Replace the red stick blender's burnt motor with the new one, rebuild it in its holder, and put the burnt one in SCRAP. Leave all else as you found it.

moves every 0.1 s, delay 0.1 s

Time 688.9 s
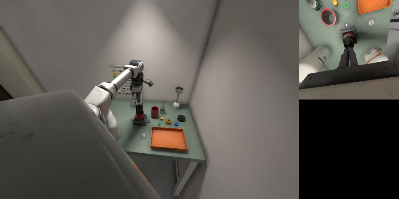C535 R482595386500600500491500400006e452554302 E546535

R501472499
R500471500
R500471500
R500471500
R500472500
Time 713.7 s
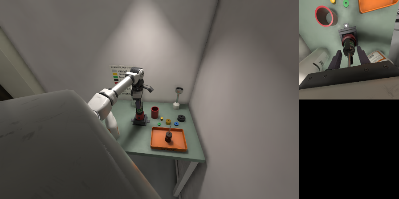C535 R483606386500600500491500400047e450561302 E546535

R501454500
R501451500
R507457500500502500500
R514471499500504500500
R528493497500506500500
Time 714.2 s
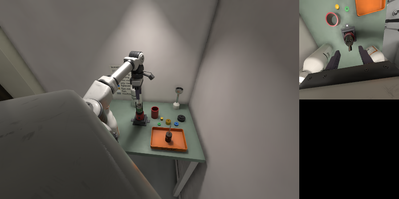C535 R484584386500600500490500401057e454551303 E546535

R539512496500507500500
R546526496500508500500
R547533496499509500500
R545537496499509500500
R543539495500509500500
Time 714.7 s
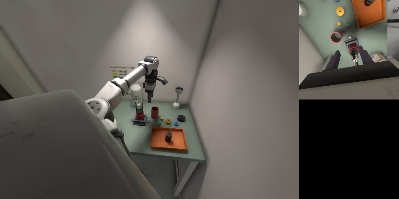C535 R505593384500600500476500403057e458553307 E546535

R541540495500509500500
R540541496500509500500
R538543496500509500500
R537546496500509500500
R533547496500509499500
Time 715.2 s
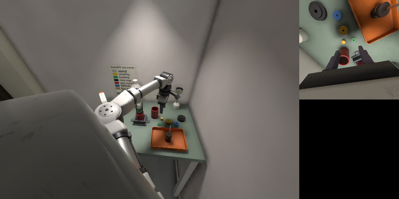C535 R525614381499600500461500408057e464562314 E546535

R528547497500508499500
R519540498500507500500
R512531499500506500500
R504517500
R501506500
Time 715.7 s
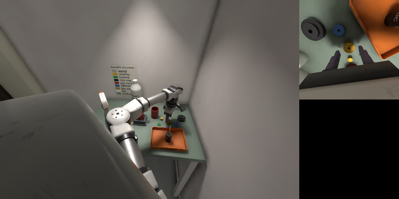C535 R536634380500600499450499413057e469573319 E546535

hold
hold
R500510500
R500519500
R500521500
R500516500
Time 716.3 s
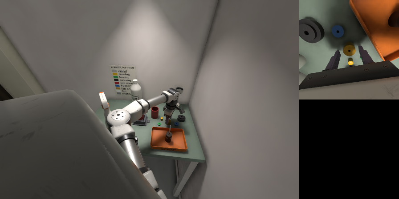C535 R536638380500600500450500413057e469575319 E546535

R500509500
hold
hold
R500500500500500500478
hold
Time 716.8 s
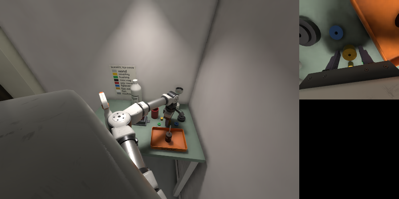C535 R536643380500600500450500413057e469578319 E546535

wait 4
R500500500500500500497
hold
hold
R499486500500499500494
R498471500500497500500
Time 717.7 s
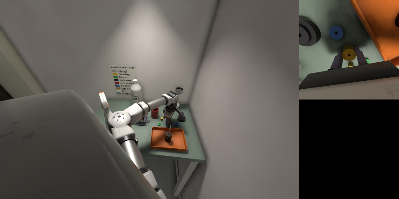C535 R536643380500600500450500413037e469578319 E546535

R494456501501495500500
R488449501500493500500
R481446502500492500500
R476447503500492500500
R472450503500492500500
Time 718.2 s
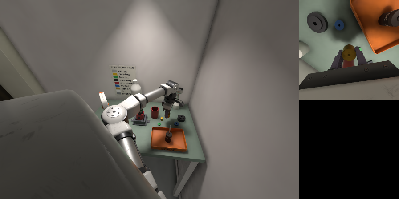C535 R531622381500600500458500409037e467567317 E546535

R469452504500492500500e491482490
R465455504500492500500e490484489
R462458504500492500500e491481488
R459460504499492500500
R457461504500492500500
